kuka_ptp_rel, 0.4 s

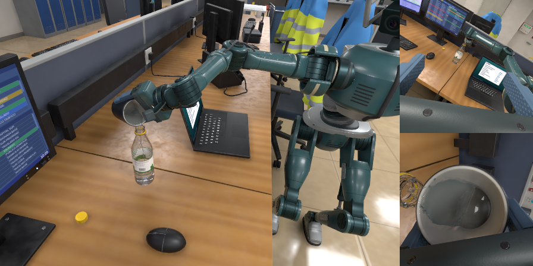R joints 118 72 -125 64 -139 85 -17, 425 -774 241, -10 -86 -50, 25 -51 82, 77. L joints 57 23 6 134 -83 85 26, 321 97 457, 26 -96 -7, -93 -27 24, 110. Torso joints 271. Camera 970 -454 608, -80 -15 -58, -23 97 7

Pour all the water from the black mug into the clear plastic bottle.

R: PTP_REL {A1 -0.28, A2 -0.37, A3 -0.41, A4 -0.04, A5 -0.86, A6 0.29, A7 0.10}
R: GRIP(67.3)
